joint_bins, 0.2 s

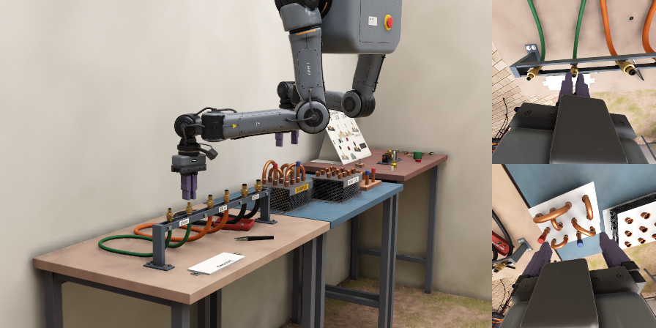R joints 8 2 10 91 1 -100 -11, 475 -327 254, 0 0 -100, 0 -100 0, 94. L joints -11 -9 40 103 -18 -90 -29, 287 430 182, 0 0 -100, -12 -99 0, 10. Torso joints 718. Base. Camera -1072 1828 592, 62 -76 -16, -77 -63 1

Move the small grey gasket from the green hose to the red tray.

128 128 128 128 128 128 128 255 128 128 127 127 128 129 128 27 128 128 128 128
